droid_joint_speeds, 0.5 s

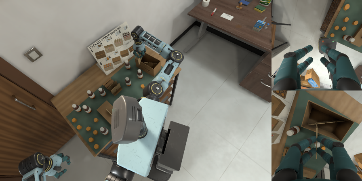R joints 116 108 -101 95 -97 103 -18, 303 -602 225, 1 1 -100, -100 -7 -1, 0, tips 19 -7 131, 19 7 131, -19 6 131, -19 -8 130. L joints -13 126 28 118 -54 83 -51, 386 274 330, 0 0 -100, 0 -100 0, 20, tips 19 18 131, 19 -18 131, -19 -18 131, -19 18 131. Torso joints 779. Base. Camera -62 119 1148, 27 -39 -88, -92 -36 -12

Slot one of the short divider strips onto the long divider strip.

[0.04, 0.11, 0.00, -0.16, -0.09, -0.01, -0.40, 1.00, 0.000, 0.000, 0.000, 0.000, 0.000, 0.000, 0.000, 0.000, 0.000, 0.000, 0.000, 0.000, -0.01, 0.00, 0.00, 0.00, 0.00, 0.00, 0.00, 0.82, 0.000, 0.000, 0.000, 0.000, 0.000, 0.000, 0.000, 0.000, 0.000, 0.000, 0.000, 0.000, 0.001, 0.000, 0.000, 0.000]
